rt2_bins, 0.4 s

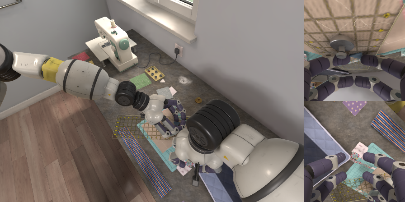R 618 -229 110, 5 1 -100, -26 97 0, 45, tips 29 -35 234, 29 35 235, -29 35 235, -29 -35 235. L 786 -111 32, 28 -71 -64, 93 37 0, 23, tips 29 26 211, 29 -22 211, -29 -14 208, -29 13 208. Camera 410 -223 758, 47 36 -80, 51 -85 -8

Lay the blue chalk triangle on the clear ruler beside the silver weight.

0 128 128 128 128 128 128 198 128 128 128 128 128 128 128 128 128 128 128 128 128 128 133 128 128 128 184 128 138 129 128 115 127 128 112 129 128 144 129
